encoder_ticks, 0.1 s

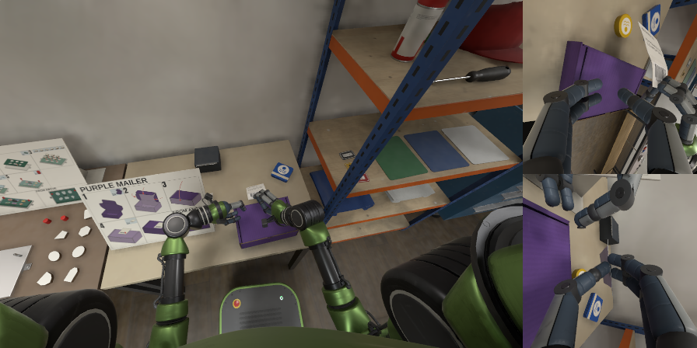R joints -14 -20 128 18 -81 -17, 456 -35 177, 74 58 -32, 36 7 93, 0, tips 0 -7 144, 12 6 146, -12 7 146. L joints 0 -19 120 74 -69 105, 418 43 144, 28 -58 -77, 31 -71 64, 21, tips 0 20 145, 12 -19 147, -12 -19 146. Torso joints 688. Base. Head -6 56. Camera 102 -8 862, 56 -6 -83, -10 -99 0
1884,1817,3508,2254,1121,1860,0,0,-7,144,12,6,146,-12,7,146,2052,1827,3416,2895,1265,3242,21,0,20,145,12,-19,147,-12,-19,146,688,0,0,2048,1980,2684

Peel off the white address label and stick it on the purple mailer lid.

1972,1696,3570,2305,1143,1763,0,0,0,142,12,0,144,-12,2,144,1969,1821,3414,2862,1383,3266,22,0,20,145,12,-19,147,-12,-19,146,688,0,0,2048,1981,2684
